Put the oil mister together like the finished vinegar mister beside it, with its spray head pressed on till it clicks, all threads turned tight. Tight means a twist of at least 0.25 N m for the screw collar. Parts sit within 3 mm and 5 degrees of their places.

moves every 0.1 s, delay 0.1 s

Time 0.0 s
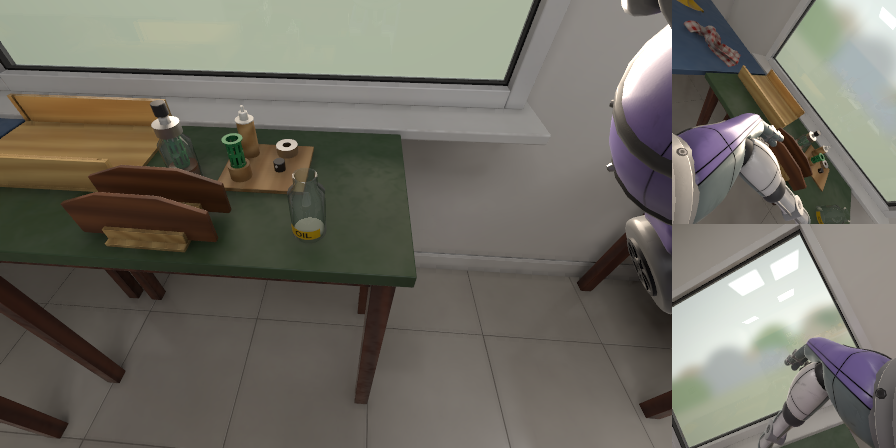C547 R511502328425532557545462581096t515488623i521606624m504606625r487607622e582555292 L404537291577535554564466431096t515512623i521394624m504394625r487393622e390574207

hold
R500497500e491503502 L500497500e499495497
R500489499e477505503 L500489500e497486493
R500480499501500500500e468501503 L500480499501500500500e496476491
R500474499e465494503 L500475499e495471491
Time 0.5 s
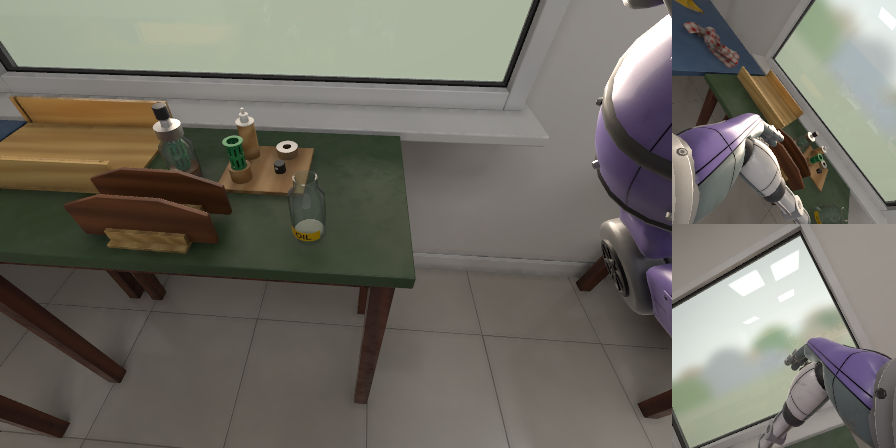C547 R511501328425532557545462581096t515488623i521606624m504606625r487607622e578558293 L404536291577535554564466431096t515512623i521394624m504394625r487393622e390574206

R500473500e466490503 L500473500e495470493
R500477500e469490499 L500477500e496472495
R500484501e472495494 L500484500499500500500e500477493
R500494502499500500500e476503491 Le502486493
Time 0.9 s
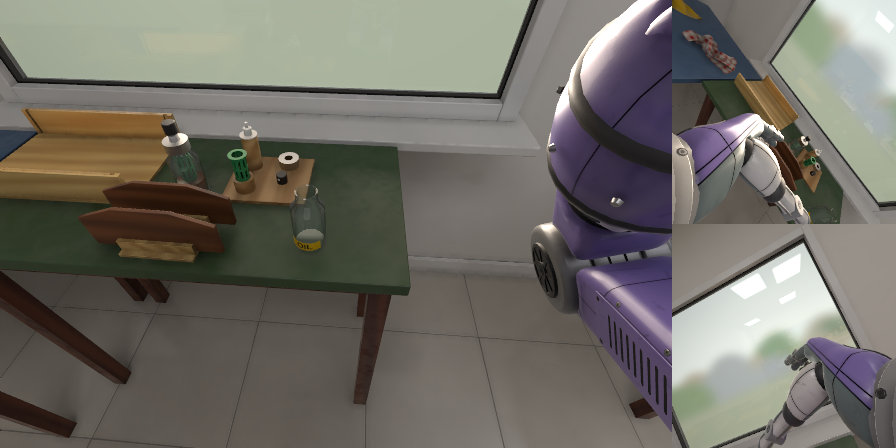C547 R511499330425532558545461580096t515488623i521606624m504606625r487607622e564564296 L403534293577535554564466431096t515512623i521394624m504394625r487393622e387571205

R499501502e485505494 L500500501
Re493503499
R500500500
hold
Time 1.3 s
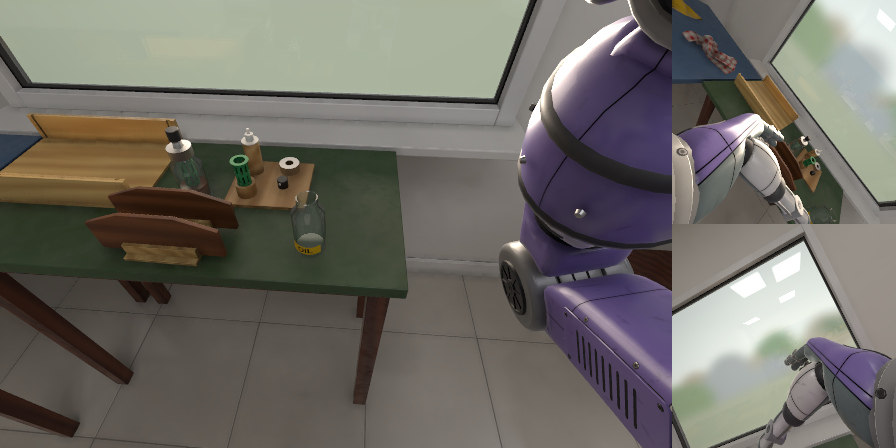C547 R511502331425533557545462581096t515488623i521606624m504606625r487607622e557568294 L403537294577535554564466431096t515512623i521394624m504394625r487393622e388571204

hold
B504504497
B511510491
B519518483
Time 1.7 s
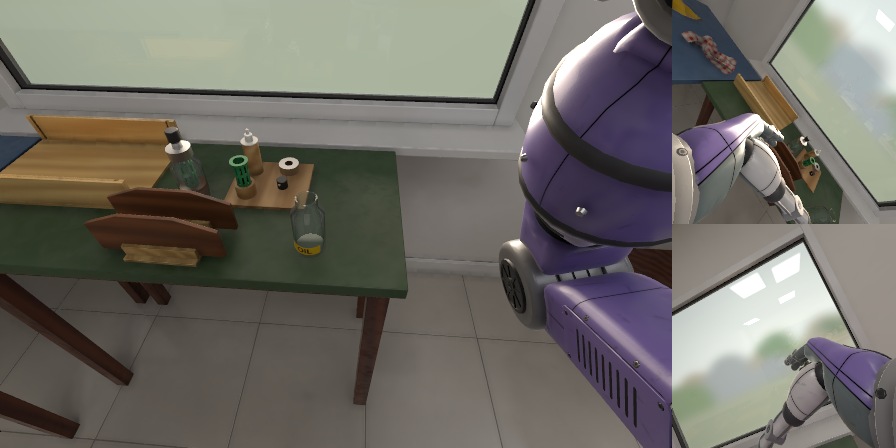C547 R511502331425532557545462581096t515488623i521606624m504606625r487607622e556568295 L403536294576535554564466431096t515512623i521394624m504394625r487393622e388571204

B527524477
B532529473
B535532470
B536533469
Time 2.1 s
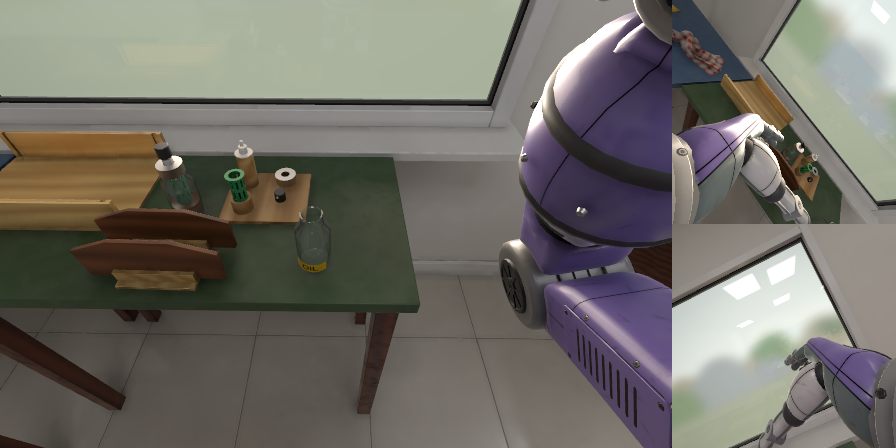C547 R511502331425532557545462581096t515488623i521606624m504606625r487607622e558568294 L403537294576535554564466431096t515512623i521394624m504394625r487393622e390570201

B534530471
B530527473
B524522478
B517516485
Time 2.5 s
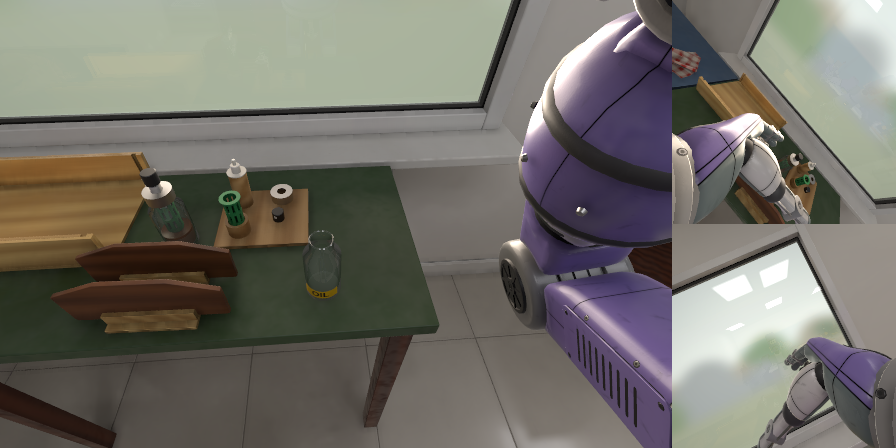C547 R511502331425533557545462581096t515488623i521606624m504606625r487607622e558568293 L403537294577535554564465431096t515512623i521394624m504394625r487393622e389570201

B509508493
hold
hold
hold
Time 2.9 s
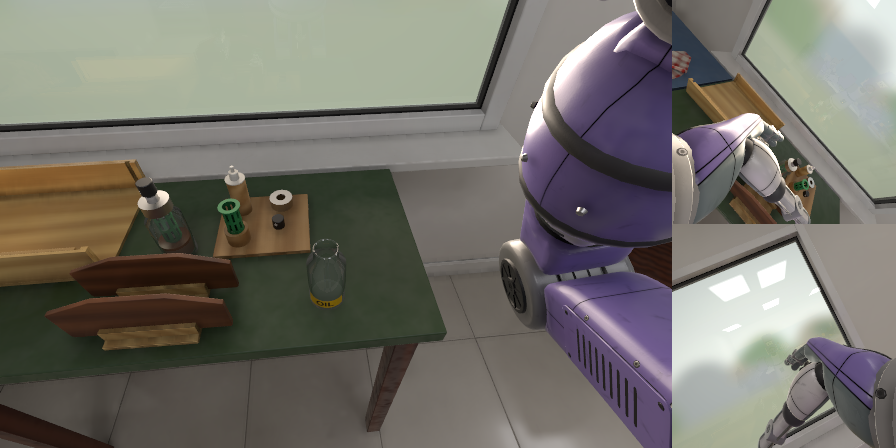C547 R511502331425532557545462581096t515488623i521606624m504606625r487607622e557568294 L403537294577535554564466431096t515512623i521394624m504394625r487393622e388570204

hold
hold
hold
hold
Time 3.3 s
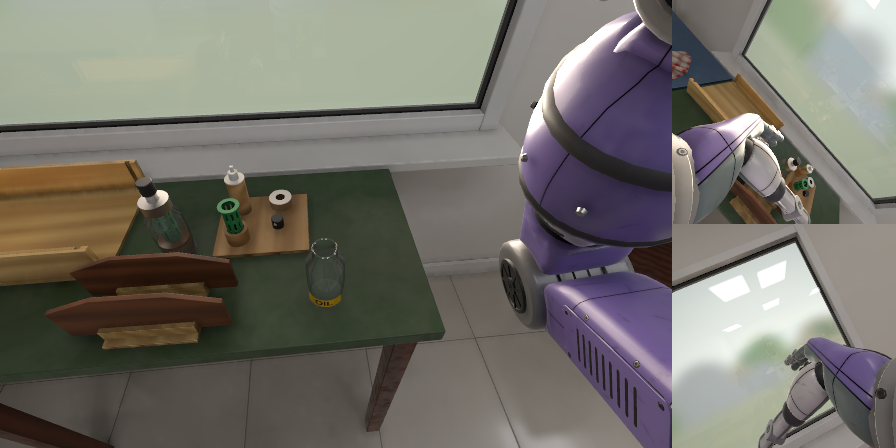C547 R511502331425532557545462581096t515488623i521606624m504606625r487607622e557568294 L403537294577535554564466431096t515512623i521394624m504394625r487393622e388570204

hold
Li499500500m500510500r500504501
Li497500500m500534493r500524499
Li495500500m501555471r501558481
Li495500500m502549457r502560455
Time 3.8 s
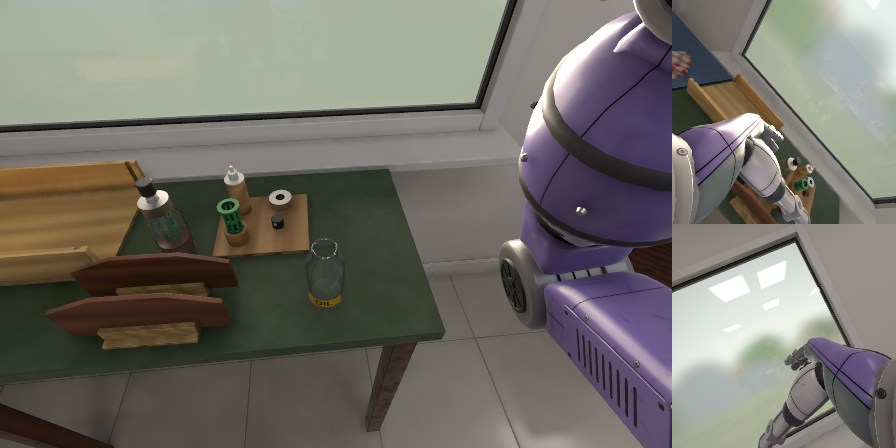C547 R511502331425532557545462581096t515488623i521606624m504606625r487607622e557568294 L403537294577535554564466431091t515512623i519394624m504417622r487409622e388570204

Lm502527461r503539449
Lm501508479
Lm500502493r501501485
Lm500501495
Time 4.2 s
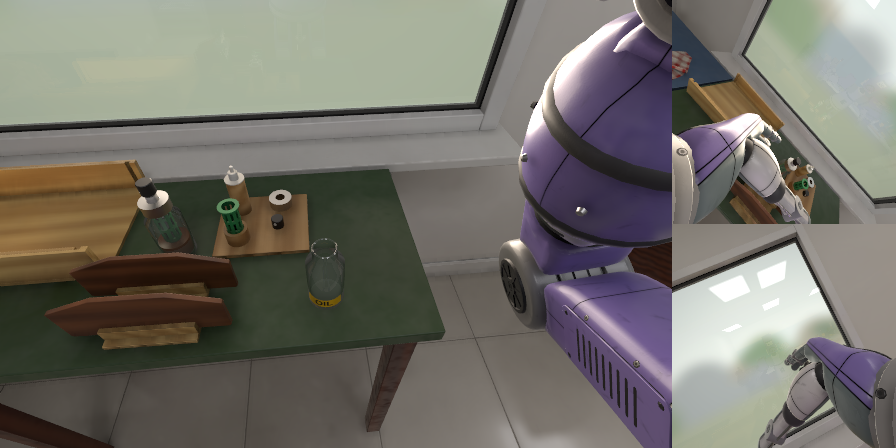C547 R511502331425532557545462581096t515488623i521606624m504606625r487607622e557568294 L403537294577535554564466431072t515512623i515395624m506456579r490461570e388570204

Lr500499497
hold
hold
hold
R499503501499499499500
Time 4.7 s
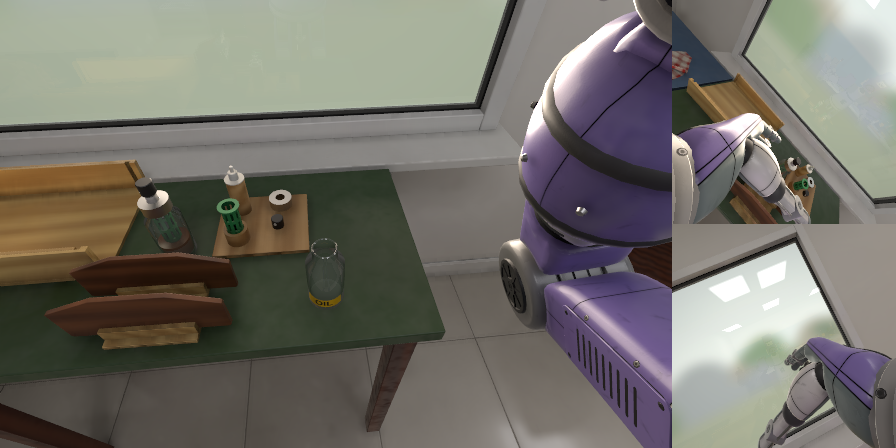C547 R511502331425532557545462581096t515488623i521606624m504606625r487607622e557568294 L403537294577535554564466431072t515512623i515395624m506457575r490460566e388570204

R498511503498498498500
R497521506496496497500
R495531509495494496500e501522485
R495540510493492495500e500528479
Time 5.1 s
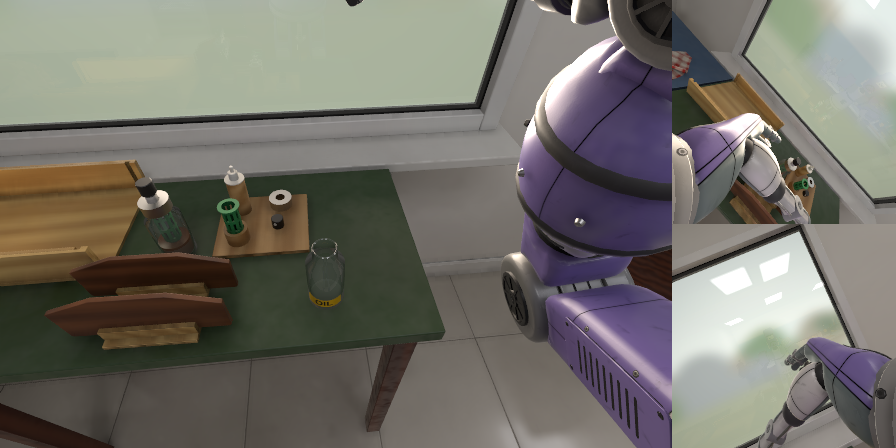C547 R510508333424537553540464584096t515488623i521606624m504606625r487607622e558571292 L403537294577535554564466431072t515512623i515395624m506457575r490460566e388570204

R494550509492490495500e501533472
R494557507491489495500e504535466
R496564504490488496500e505536460
R498567499490488498500e506535455
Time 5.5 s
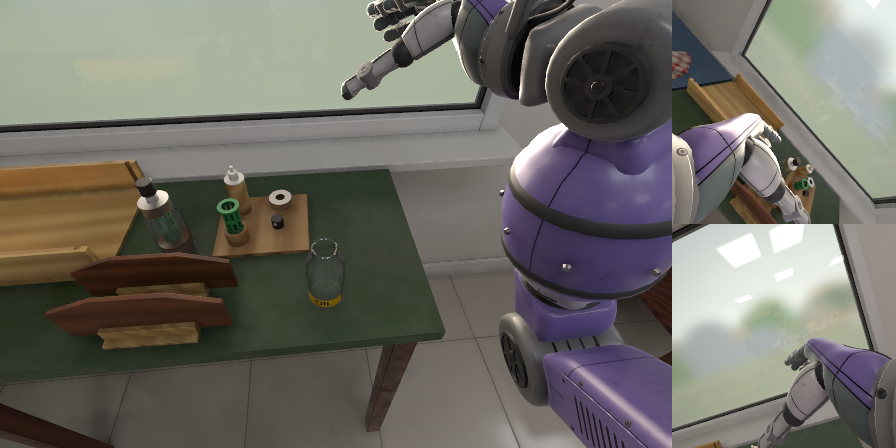C547 R507530336420548536525472593096t515488623i521606624m504606625r487607622e558584281 L403537294577535554564466431072t515512623i515395624m506457575r490460566e388571204

R500570495490488499500e507533450
R502568490491490501500e507529448
R505564487492492503500e507523447
R508563484492493503500e507519445
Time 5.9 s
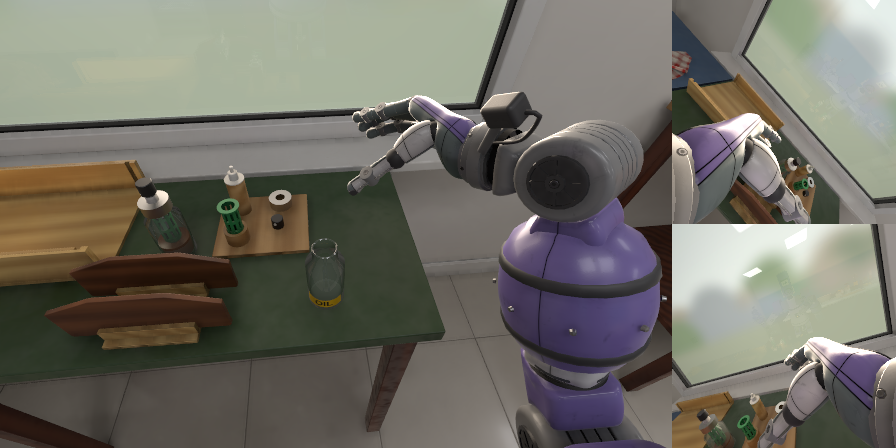C547 R507558332416552516509485598096t515488623i521606624m504606625r487607622e561597261 L403537294577535554564466431072t515512623i515395624m506457575r490460566e388570204

R510557482492495504500e506513448
R510551481493497504500e506509452
R510542482495499503500e505505459
R510535484496500503500
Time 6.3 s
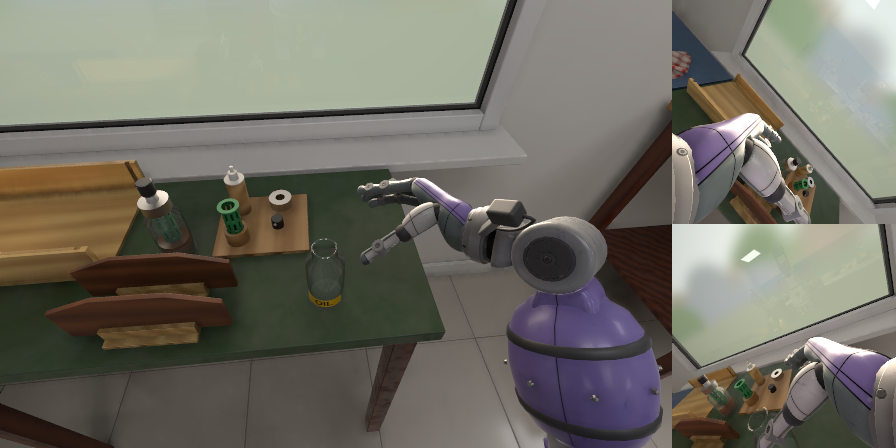C547 R511581324412548505503495600096t515488623i521606624m504606625r487607622e564604239 L403537294577535554564466431072t515512623i515395624m506457575r490460566e388570204

R508525488497500502500
R506517492497500501500
R503508496
hold
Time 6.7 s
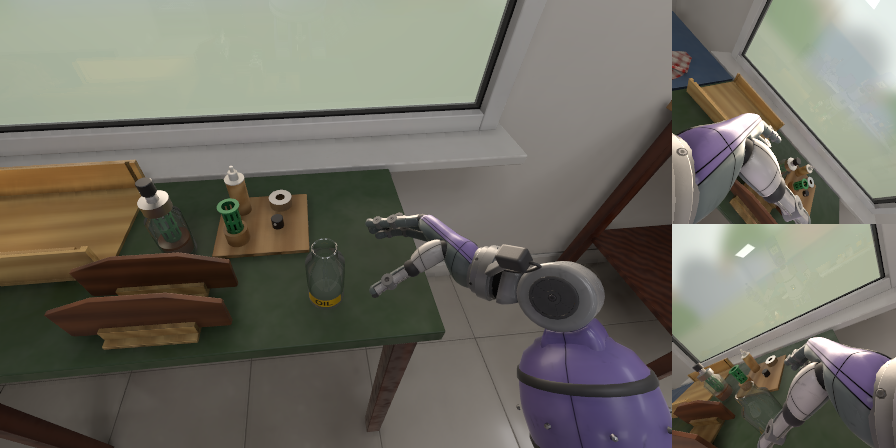C547 R514591320411546503504500600096t515488623i521606624m504606625r487607622e565604228 L403537294577535554564466431072t515512623i515395624m506457575r490460566e388570204

hold
hold
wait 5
L504502504501503503500t500497501i500509502
L508503509503507507500t500491502i500510502
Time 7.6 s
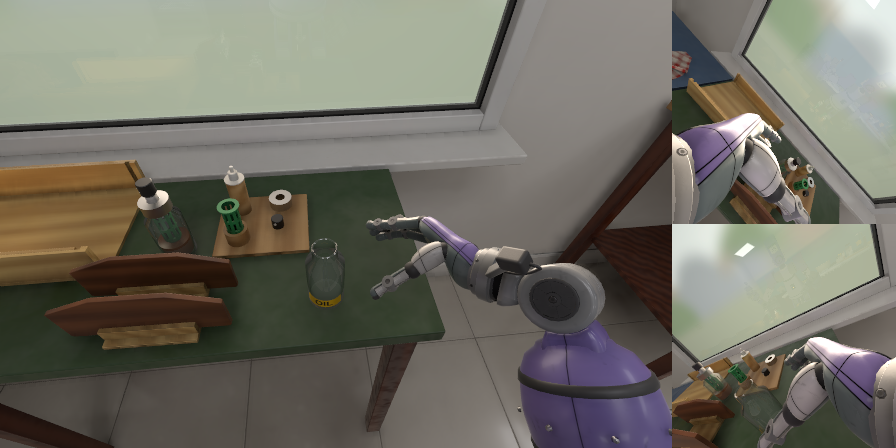C547 R514591319411546503504500600096t515488623i521606624m504606625r487607622e565604227 L403537294577535554564466431072t515512623i515395624m506457575r490460566e388570204

L511504513504510510500t500489501i500509501
L513504515505512512500t500488500i500505500
L514504516505513513500t500497500i500504500
L515504517505512513500t500496500i500504500
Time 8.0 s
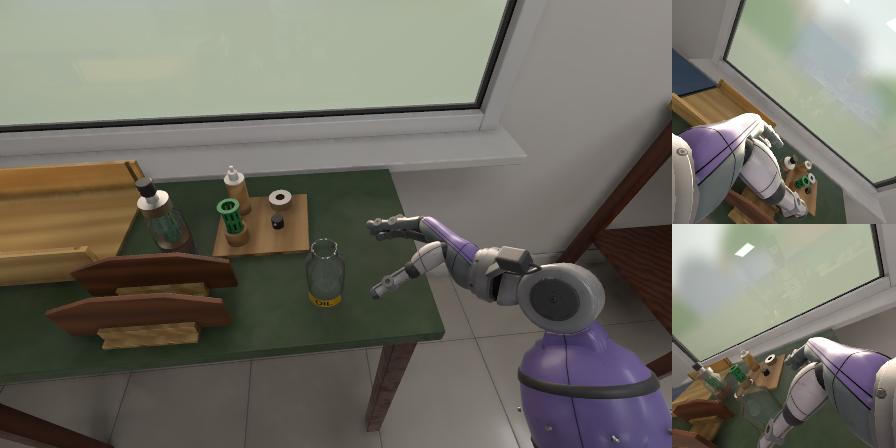C547 R514591319411546503504500600096t515488623i521606624m504606625r487607622e565604227 L407538299578543545558477422055t515501625i515406625m506457575r490460566e386569206

L515504516505512512500t500492501i500509501m500500499r500500499
L515503516505512512500t500499500i500501500r500501500
L515503517505513513500t500496500i500505500r500501500
L515502516505512513500t500488499i500513499m500500497r500500498
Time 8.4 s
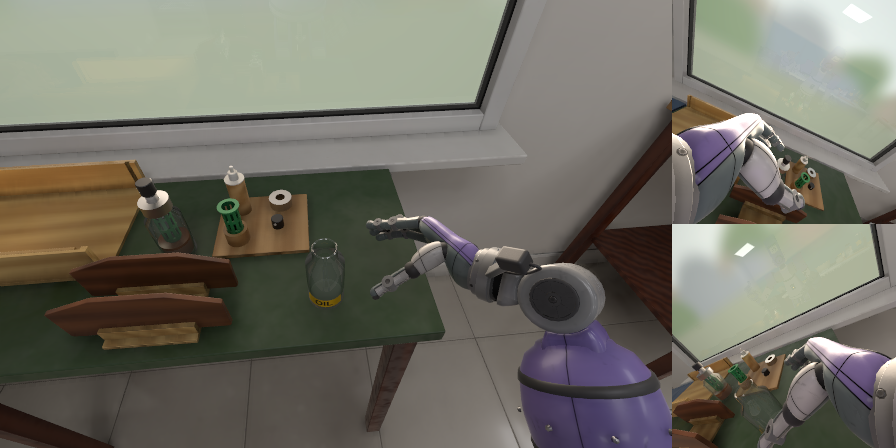C547 R514591319411546503504500600096t515488623i521606624m504606625r487607622e565604227 L414541305576555534545493411045t515495625i515413626m506457574r490460566e383563210

L515502516506512512500t500499500i500501500m500500501r500499500
L516503516506512512500t500504500i500494500m500500501
L516504516505512512500
L516503516505512513500r500500501
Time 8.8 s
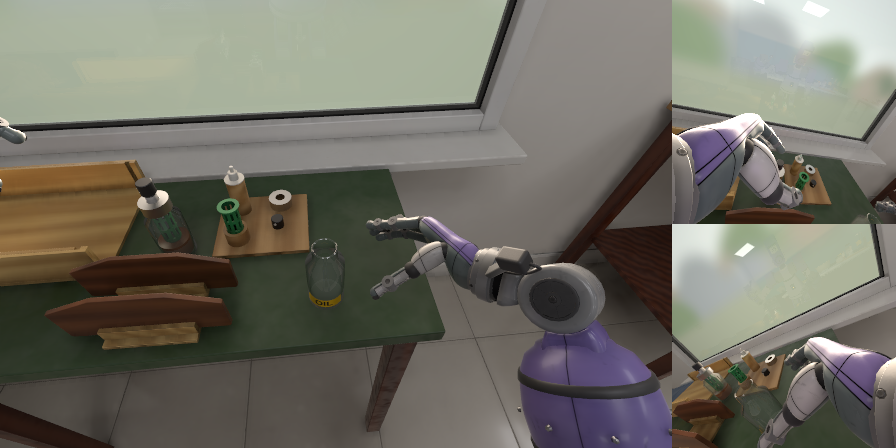C547 R514591319411546503504500600096t515488623i521606624m504606625r487607622e565604227 L420542312571566526528507404042t515492625i515415626m506457574r490459565e379555215

L515503516505512513500
L515504516505512512500
L515505516505512512500i500499500
L515506515505512512500
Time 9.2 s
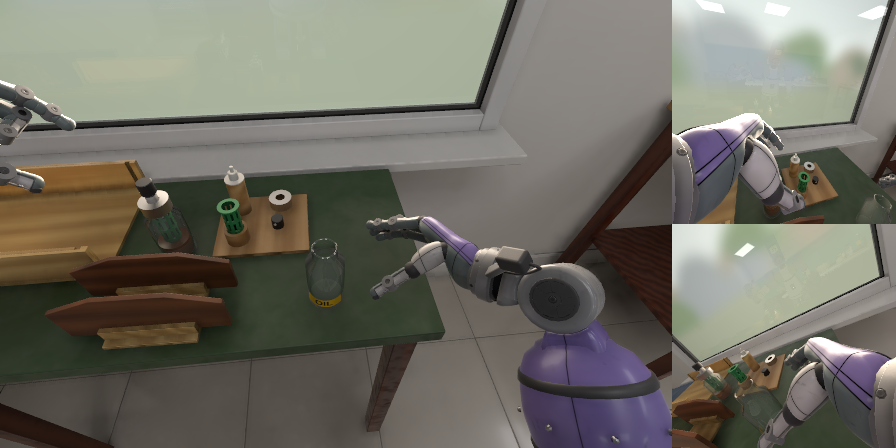C547 R514591319411546503504500600096t515488623i521606624m504606625r487607622e565604227 L426544318561577518508517402048t515497625i515410626m506457574r490459566e378550224

L516506515505512512500
L516506515506513513500
L516507515506513513500
L516508514505513513500
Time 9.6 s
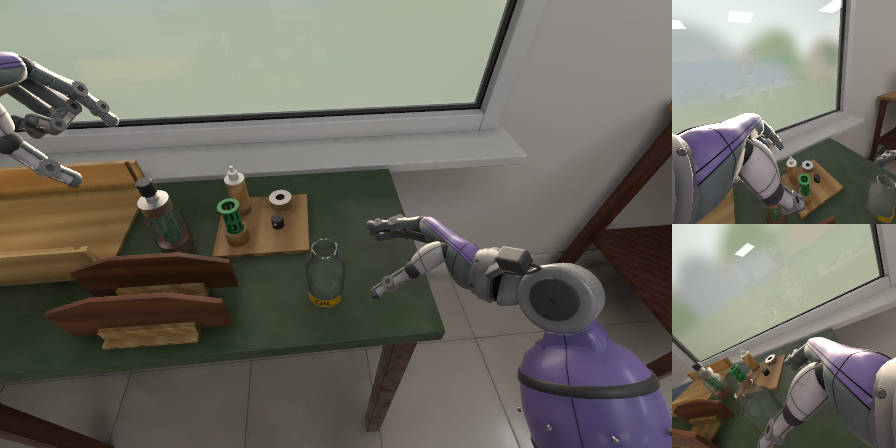C547 R514591319411546503504500600096t515488623i521606624m504606625r487607622e565604227 L432547325549586514486524404049t515497625i515410626m506457574r490459566e381553236

L515510513505512513500
L514510513505512512500
L514511513505512512500
L514512513505512513500
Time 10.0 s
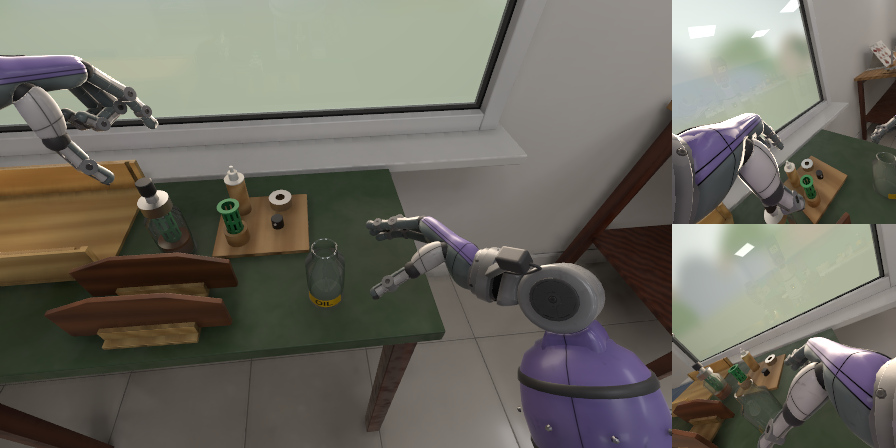C547 R514591319411546503504500600096t515488623i521606624m504606625r487607622e565604227 L438552330535593513464526410049t515497625i515410626m506457574r490459566e386554246

L513513511505512513500
L512514510505512512500
L512515510505513512500
L511517510505513513500
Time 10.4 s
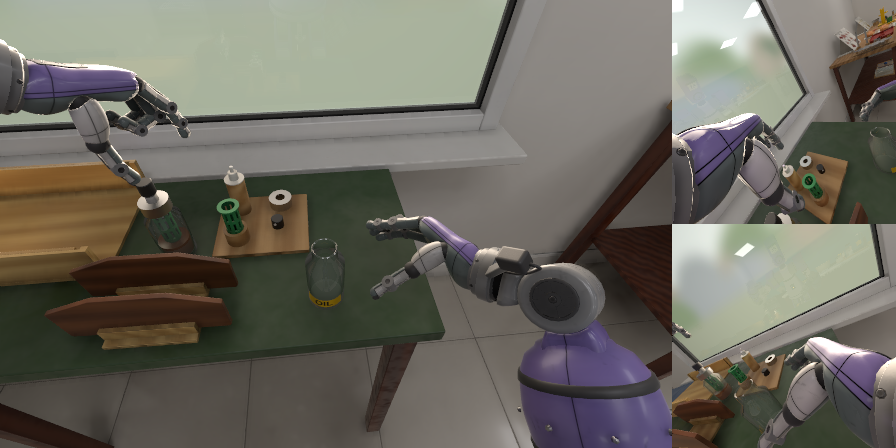C547 R514591319411546503504500600096t515488623i521606624m504606625r487607622e565604227 L443557335520597515444524421049t515497625i515410626m506457574r490459566e391555254

L511517509505512513500
L510518508505512512500
L509518507505513513500
L508518506505512513500
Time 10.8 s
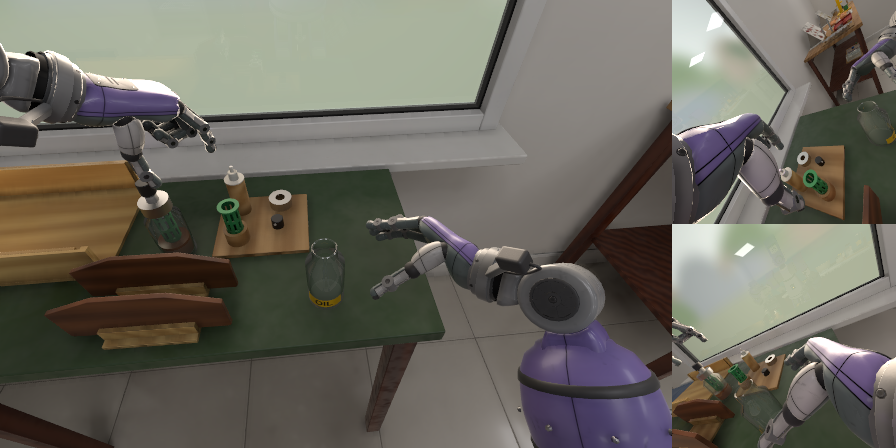C547 R514591319411546503504500600096t515488623i521606624m504606625r487607622e565604227 L447565339505598520427517434049t515497625i515410626m506457574r490459566e395556259

L508520505505512513500
L507521505505512512500
L506517504504511510500
L504513503503508508500
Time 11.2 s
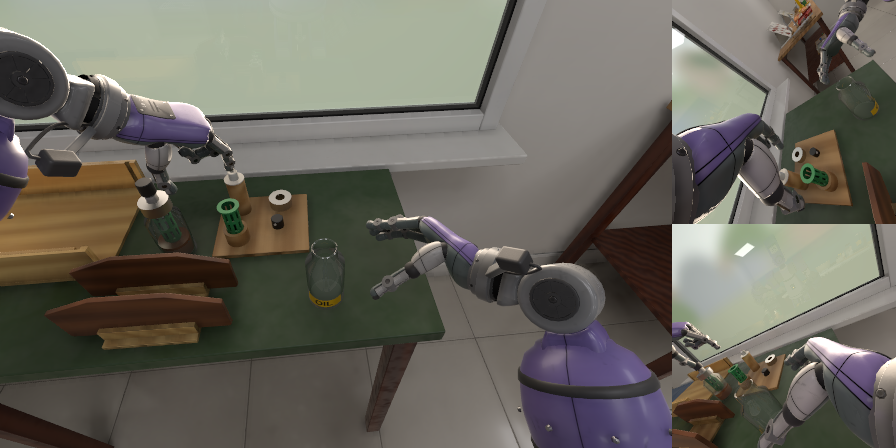C547 R514591319411546503504500600096t515488623i521606624m504606625r487607622e565604227 L450573342491596527414506449049t515497625i515410626m506457574r490459566e397557262

L502508501502505505500
L501504500501502503500
L501502500501501501500
hold
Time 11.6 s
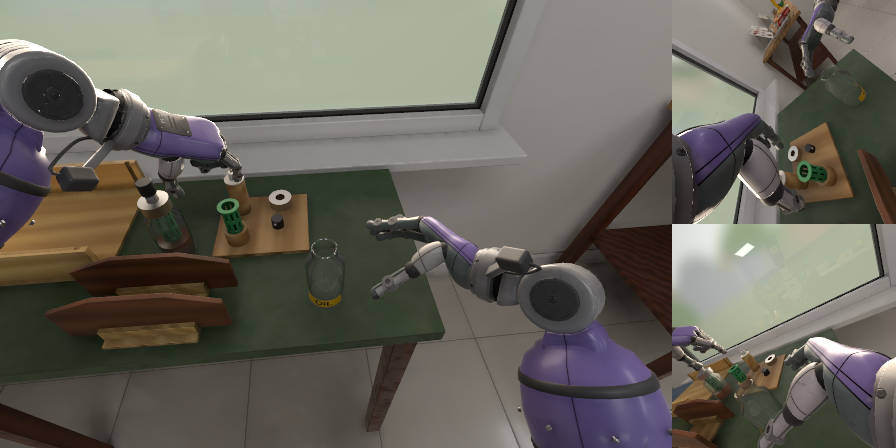C547 R514591319411546503504500600096t515488623i521606624m504606625r487607622e565604227 L451577343485594531410500457049t515497625i515410626m506457574r490459566e399558263

hold
hold
R494505500t500505501i500495501m500495500r500495500e504499498 L501506502t500497500i500504500
R487509501500500501500e506499498 L503513504t500491500i500510500
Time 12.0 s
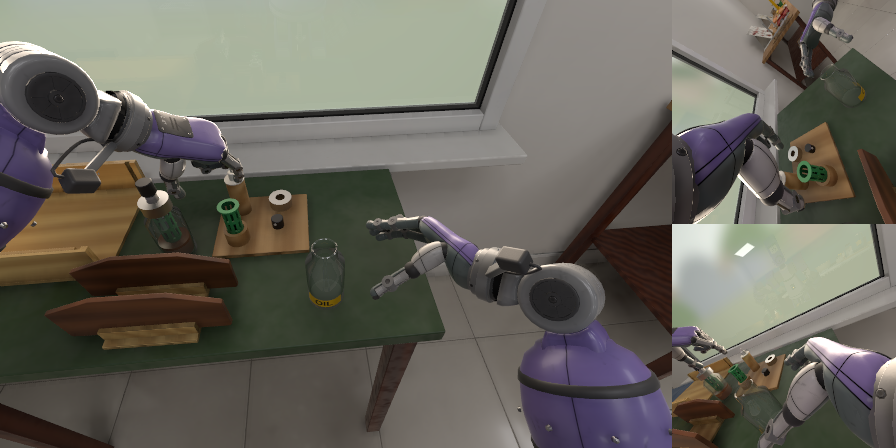C547 R514591319411546503504500600096t515488623i521606624m504606625r487607622e565604227 L451577343485594532410500457049t515497625i515410626m506457574r490459566e399558263

R480514501i500495501m500495500r500495500e502500498 L504519506t500490500i500510500
R475516501t500504500i500496500m500495500r500495500e501500499 L504520506t500491500i500504500
R473515501t500506501m500499500e496501501 L504521506t500498500i500504500
R475511501t500516502i500492501m500496500e495501503 L503520506t500498500
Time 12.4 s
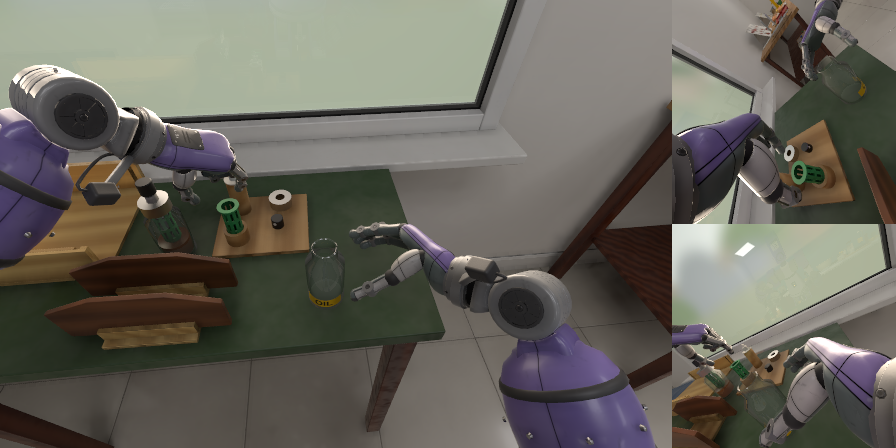C547 R506596320411545503504500600091t515494624i521599626m504600625r488600622e567604227 L453583345485594532410500457034t515487625i515419626m506457574r490459566e400561263

R478508501t500503500i500499500m500499500e498500504 L502518506t500498500
R482506501t500497499i500501500m500498500e497500503 L501517506t500492499i500508499m500500499r500500499
R490504500 L500515505t500499500i500501500m500500501r500501500
L498513504i500499500m500500501
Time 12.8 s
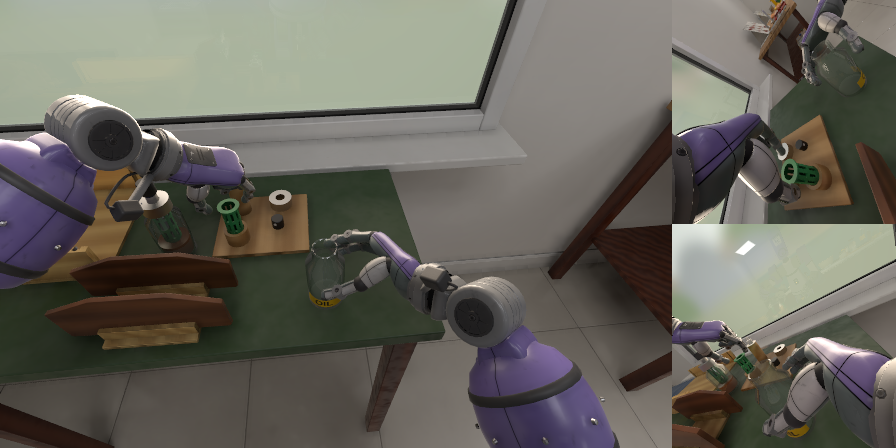C547 R497600320411545503504500600081t515501625i521595626m504598625r488598622e565604228 L454592348485594532410500457029t515484625i515423626m506457574r490459566e403564263

L499508502t500503500m500500501
hold
L500500500r500499500
hold
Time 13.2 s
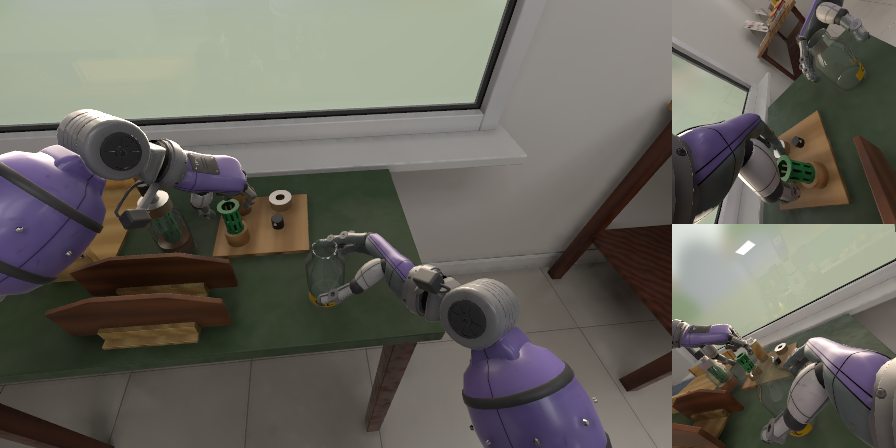C547 R496601320411545503504500600085t515497624i521597626m504597625r488598622e564604228 L453595349485594532410500457030t515484624i515422626m506457575r490460566e403565263

Rt500504500i500498500m500497500r500497500 Lt500496500i500503500
Rt500506500i500496500m500495500r500495500 Lt500495500i500505500
Rt500506500i500496500m500495500 Lt500495500i500505500
Rt500506500i500496500m500495500r500495500 Lt500495500i500506500
Rt500506500i500496500m500495500r500495500 Lt500496500i500506500
Rt500506500i500496500m500495500r500495500 Lt500496500i500506500
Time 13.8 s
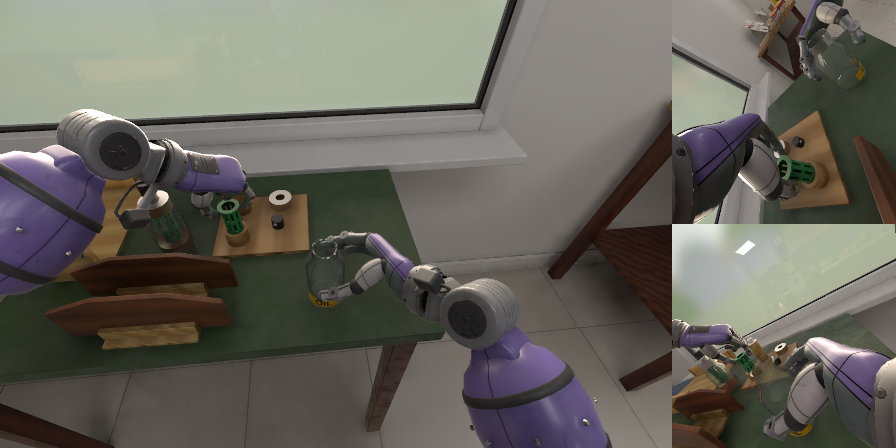C547 R496601320411545503504500600074t515503624i521592626m504592625r488593622e564604228 L453595349485594532410500457022t515479624i515428626m506457575r490459566e403565263

Rt500505500i500496500m500495500r500495500 Lt500496500i500506500
Rt500505500i500496500m500495500r500495500 Lt499500500i500502500
Rt500505500i500496500m500495500r500495500 Lt500495499i500505499m500500499r500500499
Rt500505500i500496500m500495500r500495500 Lt501491498i501509497m500500497r500500497
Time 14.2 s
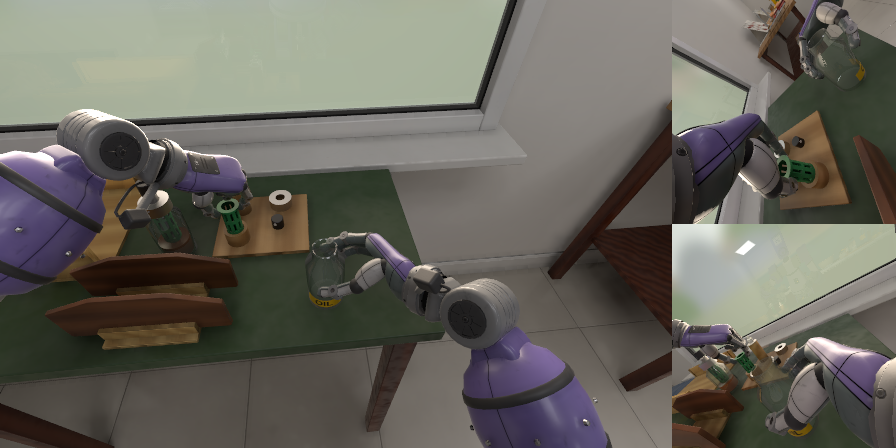C547 R496601320411545503504500600062t515510624i521587626m504586625r488586622e564604228 L453595349485594532410500457017t515477625i515432626m506457575r490459566e403565263

Rt500499500i500496500m500495500r500495500 Lt501488497i501511497
Ri500496500m499500500r500495500 Li501510497m500500497r500500497
Ri500495500m500501500r500495500 Lt500488497i501511497m500500497r500500497
Ri500495500m500501500r500495500 Lm500500497
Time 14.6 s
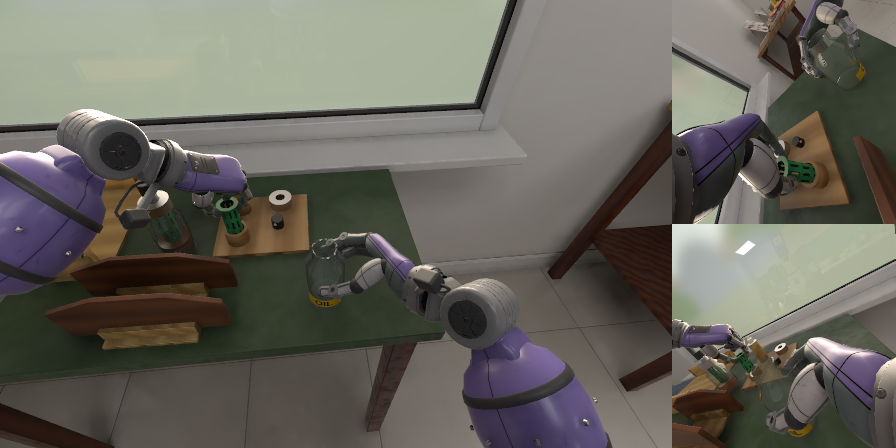C547 R496601320411545503504500600058t515509624i521582626m504583626r488580622e564604228 L453595349485594532410500457013t516473624i515435625m506457571r490459563e403565263

Rt500503500i500499500m500499500r500499500 Li502512497m500500497r500500497
Rt500511500i500498500m500497500r500499500 Lm500500497r500500497
Rt501517499i500495499m500495499r500499500 Lm500500497
Rt501518498i500493499m500495499 Lt501488497i502513496m500500497r500499497
